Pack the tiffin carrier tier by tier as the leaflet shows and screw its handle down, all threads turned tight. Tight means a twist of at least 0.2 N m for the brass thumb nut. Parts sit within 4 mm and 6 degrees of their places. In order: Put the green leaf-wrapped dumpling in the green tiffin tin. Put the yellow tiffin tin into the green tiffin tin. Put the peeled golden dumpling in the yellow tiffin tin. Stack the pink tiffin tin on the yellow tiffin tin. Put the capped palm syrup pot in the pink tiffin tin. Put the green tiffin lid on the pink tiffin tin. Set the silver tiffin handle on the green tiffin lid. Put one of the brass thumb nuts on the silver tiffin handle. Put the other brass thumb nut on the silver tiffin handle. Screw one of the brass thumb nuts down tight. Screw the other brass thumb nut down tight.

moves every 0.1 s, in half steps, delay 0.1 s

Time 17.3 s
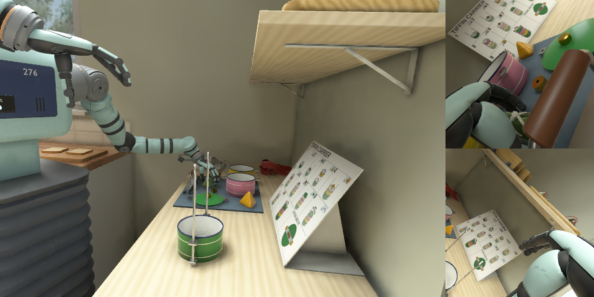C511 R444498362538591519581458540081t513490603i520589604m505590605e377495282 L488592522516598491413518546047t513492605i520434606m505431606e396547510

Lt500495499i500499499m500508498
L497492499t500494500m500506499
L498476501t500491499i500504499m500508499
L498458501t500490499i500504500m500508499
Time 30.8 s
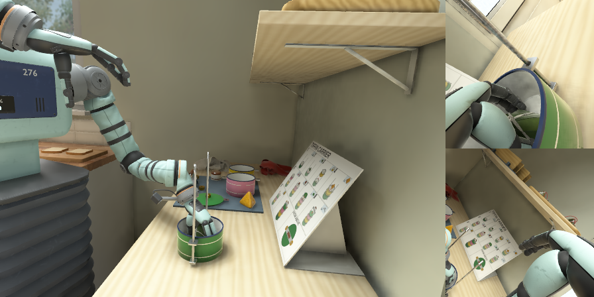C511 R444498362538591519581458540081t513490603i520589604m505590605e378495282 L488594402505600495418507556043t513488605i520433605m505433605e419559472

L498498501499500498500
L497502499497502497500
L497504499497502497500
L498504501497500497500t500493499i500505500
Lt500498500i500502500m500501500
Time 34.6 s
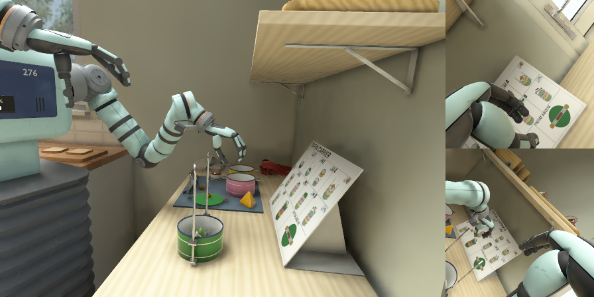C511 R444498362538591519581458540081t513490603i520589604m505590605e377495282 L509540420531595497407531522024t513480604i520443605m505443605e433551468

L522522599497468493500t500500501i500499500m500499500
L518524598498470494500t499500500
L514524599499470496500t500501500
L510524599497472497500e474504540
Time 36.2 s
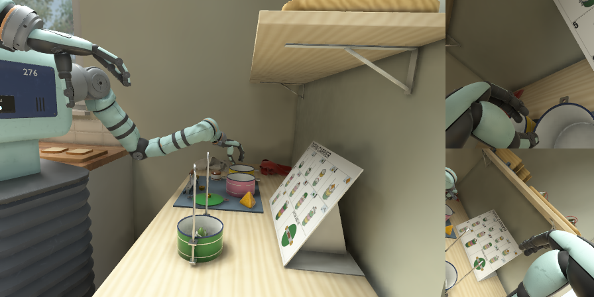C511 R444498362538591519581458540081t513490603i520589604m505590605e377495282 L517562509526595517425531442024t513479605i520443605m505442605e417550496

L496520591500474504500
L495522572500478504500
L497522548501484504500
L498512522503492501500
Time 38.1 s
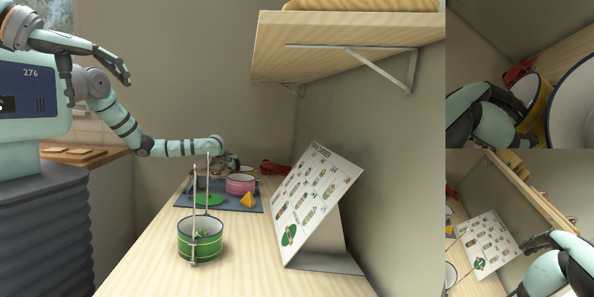C511 R444498362538591519581458540081t513490603i520589604m505590605e378495282 L517582532517596522439528426024t513479605i520443605m505442605e420548498

hold
L497496499
Lt500497500i500503500m500503500
Lt500495500i500505500m500505500
Lt500495500i500505500m500505500
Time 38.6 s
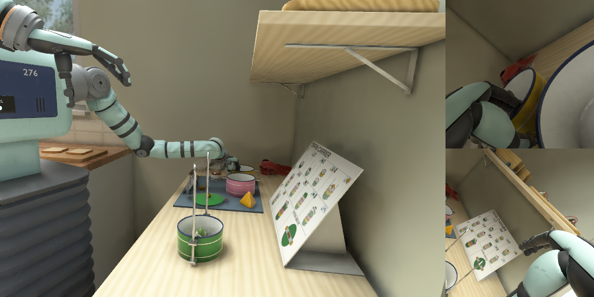C511 R444498362538591519581458540081t513490603i520589604m505590605e378495282 L517584532518596522439528426021t513478605i520444605m505444605e420548498

Lt500495500i500505500m500505500
Lt500496500i500505500m500505500
Lt500496500i500505500m500505500
Lt500495500i500505500m500505500
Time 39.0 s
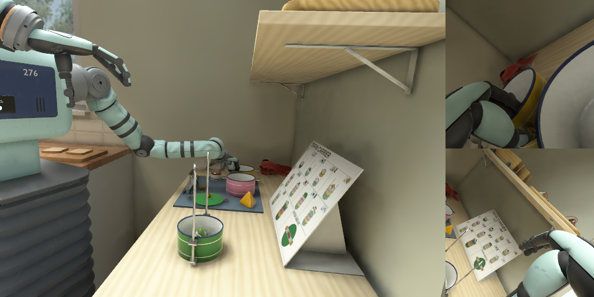C511 R444498362538591519581458540081t513490603i520589604m505590605e378495282 L517584532518596522439528426010t513472605i520450606m505450605e420548498

Lt500495500i500506500m500505500
Lt500495500i500506500m500505500
Lt500498499i500501499m500501499
L497496499t500493497i499503498m500502498
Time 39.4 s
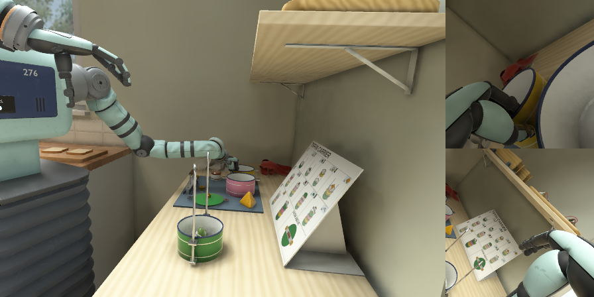C511 R444498362538591519581458540081t513490603i520589604m505590605e378495282 L517584532518596522439528426001t513468605i521455606m505455606e420548498

Lt501488495i498505497m500504497
L497492499t501486494i498506497m499506497
L497480499i498507497
L497464499
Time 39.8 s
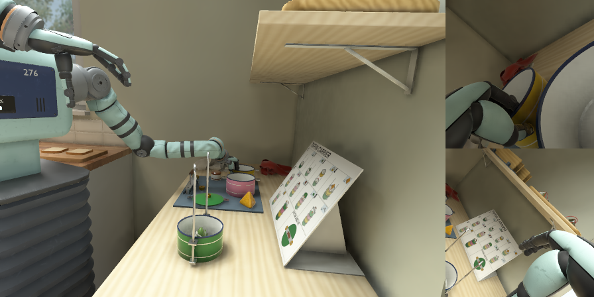C511 R444498362538591519581458540081t513490603i520589604m505590605e378495282 L517584532517596522439528426000t513466604i520455605m505455605e420548498

L496456500t501488496m500506497e501492508
L497452499e504492509
L497456499e506494504
L497464499e505496502
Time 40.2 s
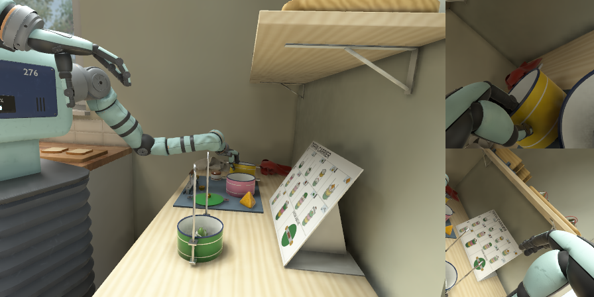C511 R444498362538591519581458540081t513490603i520589604m505590605e377495282 L517575532517596521439528426000t512466604i519455605m506455605e420547499

L497474499
hold
hold
hold
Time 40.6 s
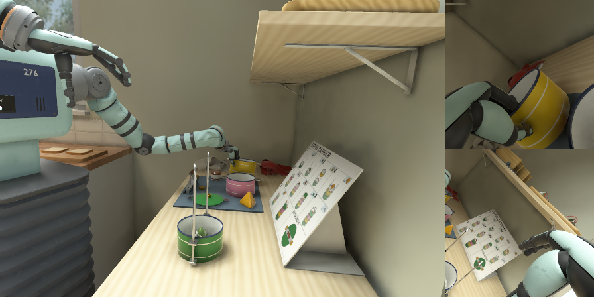C511 R444498362538591519581458540081t513490603i520589604m505590605e377495282 L517572532517596521439528426000t512466604i519455605m506455605e420546499

L498466494499502498500
L498436488499506498500
L496418472500512496500
L496410450500520494500
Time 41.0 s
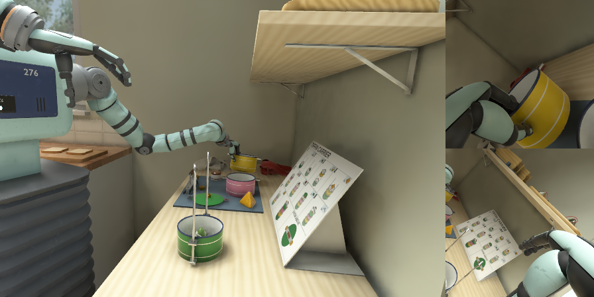C511 R444498362538591519581458540081t513490603i520589604m505590605e377495282 L517563530519596520437528428000t512466604i519455605m506455605e421546500

L496420427500526494500e496502501
L494438410499532492500
L493452402498534490500
L493462396498536490500t503488495i499506498m499508496
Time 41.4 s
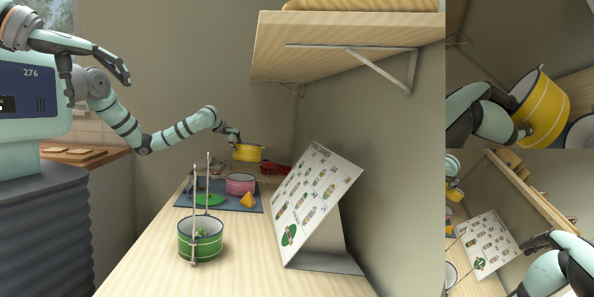C511 R444498362538591519581458540081t513490603i520589604m505590605e377495282 L516548513528595515425531442000t512466604i519455605m506455605e420546500

L490470393499536492500
L488472394499536492500e493506494
L485472392501536491500e497504497
L483470393501536491500e500504494
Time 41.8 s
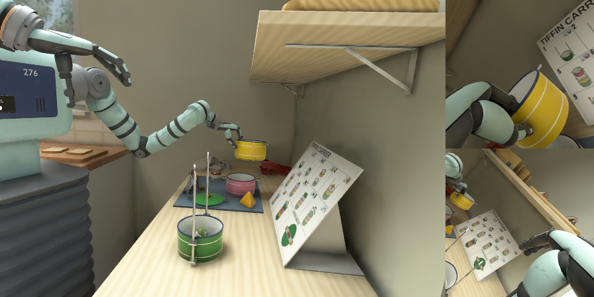C511 R444498362538591519581458540081t513490603i520589604m505590605e378495282 L515542490537593506414537464000t513466604i519455605m506455605e418549497

L481470394500536494500e505504492
L479468394502536493500
L476466396502536493500
L474462397502536493500
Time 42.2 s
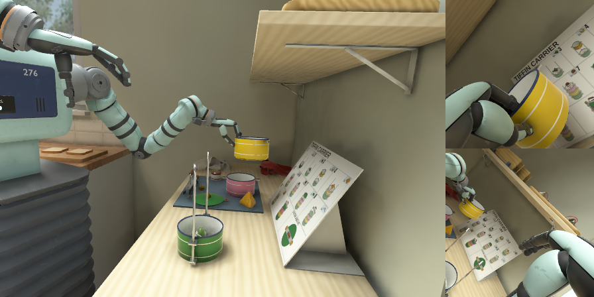C511 R444498362538591519581458540081t513490603i520589604m505590605e378495282 L511536467542591498410542488000t513466604i519455605m506455605e419549495

L470460398502536495500
L465458402502536495500
L462454405502536495500
L458450407503534497500
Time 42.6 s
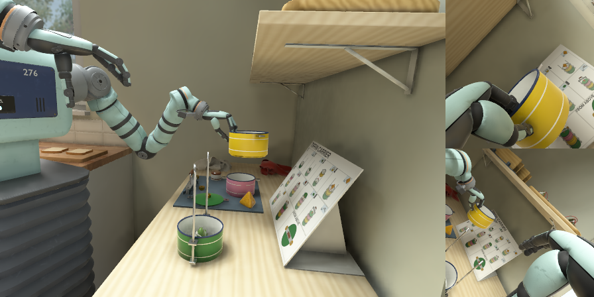C511 R444498362538591519581458540081t513490603i520589604m505590605e378495282 L505527445544589488412545513000t513466604i519455605m506455605e425548492

L452450411503534497500
L445450416502534499500
L435452420503532501500
L429460426504532500500
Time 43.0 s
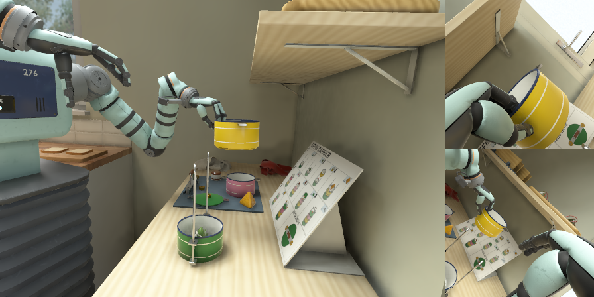C511 R444498362538591519581458540081t513490603i520589604m505590605e378495282 L494517426541589481419546536000t513466604i519455605m506455605e434545487

L424492441504528500500
L424530458503524503500
L444566476501516504500
L469586490500510504500
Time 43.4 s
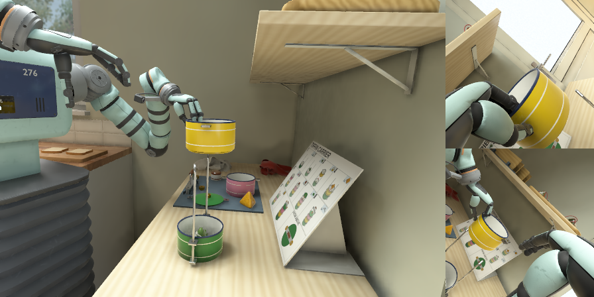C511 R444498362538591519581458540081t513490603i520589604m505590605e378495282 L479519414537590477427544552000t513467604i519456605m506455605e436544484

L485578499
L494556500500502500500
L497530499
hold
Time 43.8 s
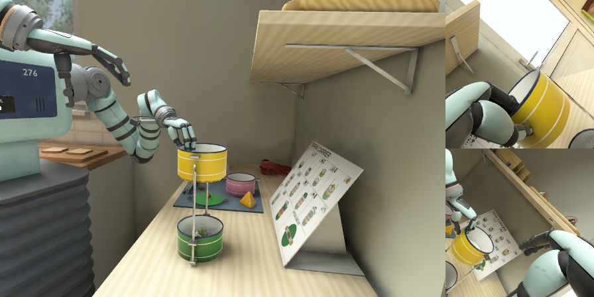C511 R444498362538591519581458540081t513490603i520589604m505590605e377495282 L477535414535591476428542555000t513467604i519456605m506455605e422552488

hold
hold
hold
hold
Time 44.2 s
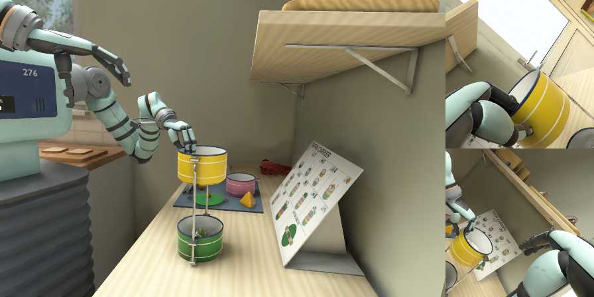C511 R444498362538591519581458540081t513490603i520589604m505590605e378495282 L477536413535591476428542555000t513467604i519456605m506455605e420553488

L496496501
L497496503
hold
L496496501497500499500
hold
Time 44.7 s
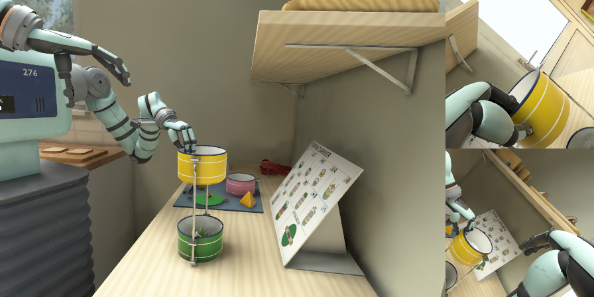C511 R444498362538591519581458540081t513490603i520589604m505590605e378495282 L477536414534591476428542555000t513467604i519456605m506455605e420553489

hold
L497500499
L498504501
L498506501500502500500
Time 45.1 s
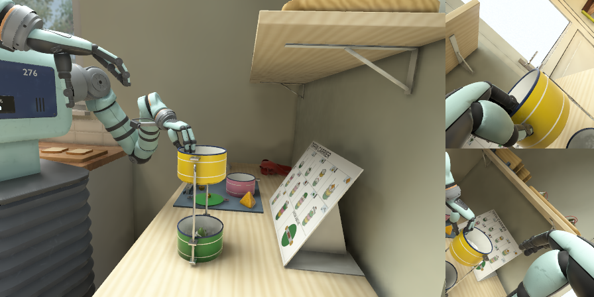C511 R444498362538591519581458540081t513490603i520589604m505590605e378495282 L476536414535590475428543554000t513467604i519456605m506455605e419553489

L498506501
L496506501
L496506501
L497512499
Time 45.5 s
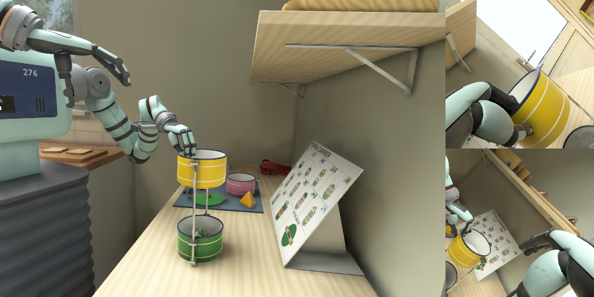C511 R444498362538591519581458540081t513490603i520589604m505590605e378495282 L477538414534591475428542555000t513467604i519456605m506455605e418553490

L497516499
hold
L496500501t503488495i500505498m499508495
hold
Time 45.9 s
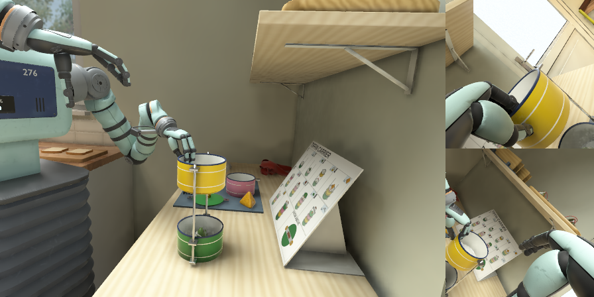C511 R444498362538591519581458540081t513490603i520589604m505590605e378495282 L476542414534591475428542555000t513467604i519456605m506455605e415554490

L498496501
L498500501
L498520501
L498542501
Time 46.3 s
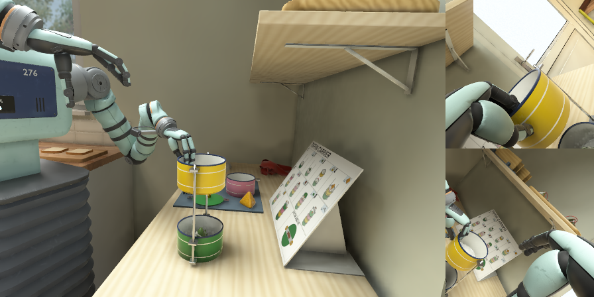C511 R444498362538591519581458540081t513490603i520589604m505590605e378495282 L477542414534591475428542555000t513467604i521456605m506456605e415554490

L496556501
L496560501
L498562501498500501500
L498560501
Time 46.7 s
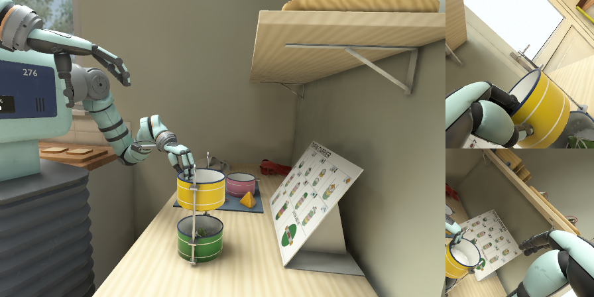C511 R444498362538591519581458540081t513490603i520589604m505590605e378495282 L477554414534591475428542555000t513467604i521456605m506456605e407556492

L496548501
L496534501
L497522499
L497516499
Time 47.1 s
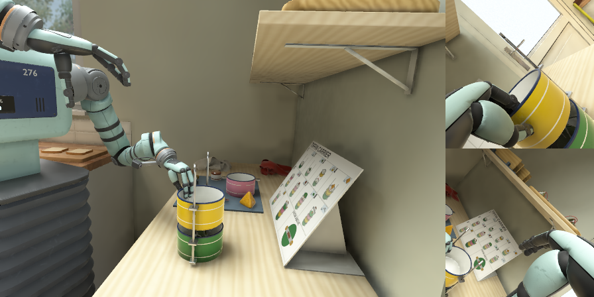C511 R444498362538591519581458540081t513490603i520589604m505590605e378495282 L477566414534591475428542555000t513467604i521456605m506456605e401557493

L498512501
L498510501
hold
hold
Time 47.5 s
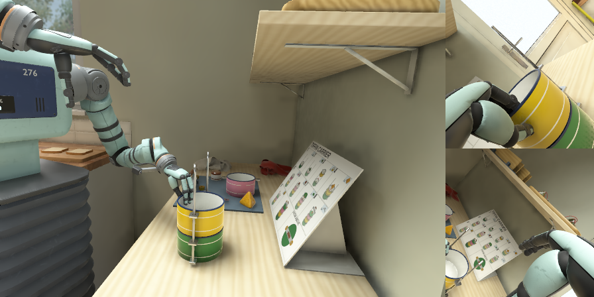C511 R444498362538591519581458540081t513490603i520589604m505590605e378495282 L477570414533591475428542555000t513467604i521456605m506456605e399558493

hold
L498498501t502494498i499502499m499504498
Lt501500500i500501500m500501500
Lt500501500i500499500m500499500
Lt500502500i500498500m500498500
Lt500502500i500498500
Lt500503500i500497500m500497500
Lt500507500i500493500m500493500
